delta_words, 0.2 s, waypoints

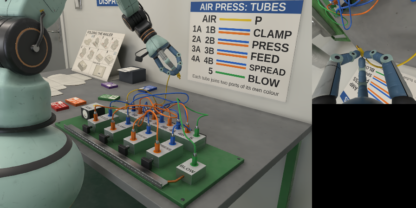R 75 223 991, 62 72 -31, 20 24 95, 10, tips 0 -19 147, 11 2 145, -9 -1 143. Base. Camera 406, 0 34 94, 100 0 0

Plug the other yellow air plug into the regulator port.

R left 28 away 21 tipaway 7 cw 5 tipright 3 close 10t500500500i488497494m511499495 B500500500
